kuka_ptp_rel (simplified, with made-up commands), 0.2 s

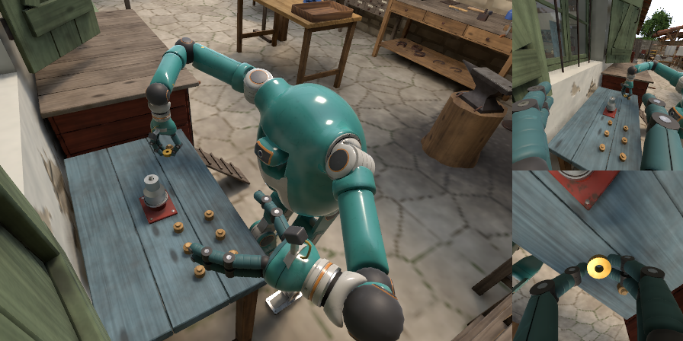R joints 93 86 -72 121 -81 83 -79, 411 -274 117, 1 1 -100, 71 -70 0, 26, tips 0 -21 145, 12 22 147, -12 22 146. L joints 53 65 30 83 -54 90 -123, 471 358 452, 35 -93 -7, -93 -36 2, 126, tips 0 75 145, 12 -74 147, -12 -74 147. Torso joints 451. Base. Camera 612 625 852, -41 -61 -68, -86 51 6

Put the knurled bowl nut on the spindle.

R: PTP_REL {A1 6.16, A2 -7.17, A3 0.94, A4 -6.58, A5 3.04, A6 5.11, A7 -17.22}
R: GRIP(10.9)
L: PTP_REL {A1 -0.07, A2 0.00, A3 0.07, A4 0.11, A5 0.02, A6 -0.02, A7 0.06}
